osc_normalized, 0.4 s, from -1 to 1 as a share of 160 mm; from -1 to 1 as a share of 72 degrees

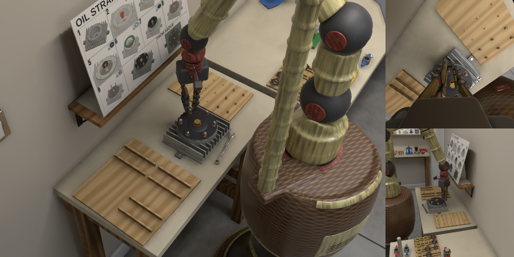R 389 194 93, 0 1 -100, -25 -97 -1, 15. Camera -601 755 1329, 56 -32 -77, -47 -88 3

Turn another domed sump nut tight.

[-0.132, 0.092, -0.003, 0.001, 0.002, 0.000, 0.80]
